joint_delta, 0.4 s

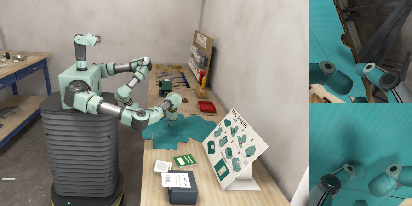R joints 77 19 -73 74 -123 98 111, 588 -21 20, 1 36 -93, -2 93 36, 12, tips 0 -3 149, 17 10 109, -17 9 109. L joints 106 0 -121 134 -152 109 -59, 397 42 17, 56 17 -81, -77 -23 -59, 9, tips 0 0 147, 16 -9 108, -16 -9 108. Torso joints 255. Base. Camera 420 -1216 721, 4 91 -42, 100 -2 6

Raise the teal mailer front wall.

R619377327333494524052509t500487505i500500500m500500500 L502501501503501501500501t500500499i500500500m500500500 B500500500
